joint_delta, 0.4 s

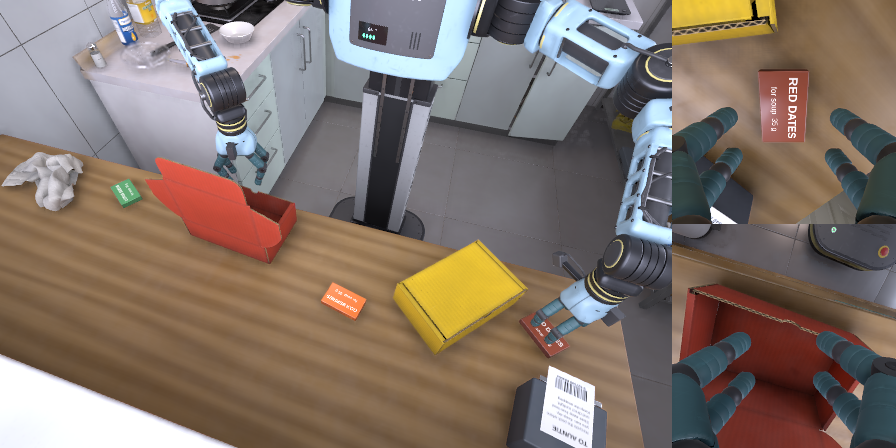R joints 104 59 -122 116 88 -70 -55, 418 -242 136, 0 0 -100, -34 94 0, 49, tips 18 -33 131, 19 32 131, -19 33 131, -19 -33 131. L joints 86 64 -113 67 99 -65 -44, 493 489 75, 0 0 -100, -70 71 0, 70, tips 18 43 131, 19 -43 131, -19 -43 131, -19 43 131. Torso joints 732. Base. Camera 911 174 730, -58 -21 -79, -36 93 1

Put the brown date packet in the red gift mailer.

R500500500500500500500501t500500500i500500500m500500500r500500500 L415451509429523565476499t500500500i500501500m500500500r500499500 B500500500
